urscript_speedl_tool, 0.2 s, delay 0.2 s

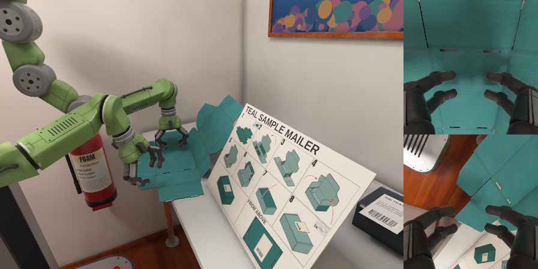R -192 421 626, 30 95 14, 48 -27 83, 49, tips 18 -33 132, 18 32 132, -18 33 132, -18 -32 132. L -157 467 903, 0 100 0, 98 0 20, 49, tips 18 33 132, 18 -32 131, -18 -32 131, -18 33 131. Base. Camera 490, -3 42 91, 100 7 0

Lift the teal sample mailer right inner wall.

speedl(in_tool([-0.078, -0.003, 0.010, 0.22, 0.20, -0.60]), a=5) # right
rq_move(155) # right
set_thumb([0.000, 0.000, 0.000]) # right
set_index([0.000, 0.000, 0.000]) # right
set_middle([0.000, 0.000, 0.000]) # right
set_ring([0.000, 0.000, 0.000]) # right
speedl(in_tool([0.000, 0.000, 0.000, 0.00, 0.00, 0.00]), a=5) # left
rq_move(157) # left
set_thumb([0.000, 0.000, 0.000]) # left
set_index([0.000, 0.000, 0.000]) # left
set_middle([0.000, 0.000, 0.000]) # left
set_ring([0.000, 0.000, 0.000]) # left
set_base([0.000, 0.000, 0.00])
